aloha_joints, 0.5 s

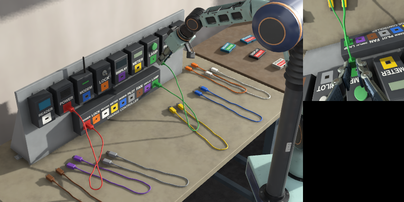R joints -4 36 39 87 -33 31 13, 618 376 218, 44 37 -82, -65 76 -1, 15. Torso joints 370. Base. Camera -1042 616 1209, 81 -9 -58, -12 -99 0
[-0.068, 0.622, 0.682, 1.522, -0.569, 0.538, 0.228, 0.11, 0.370, 0.000, 0.000, 0.000]

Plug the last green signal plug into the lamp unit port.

[-0.077, 0.648, 0.685, 1.482, -0.563, 0.554, 0.219, 0.00, 0.370, 0.000, 0.000, 0.000]
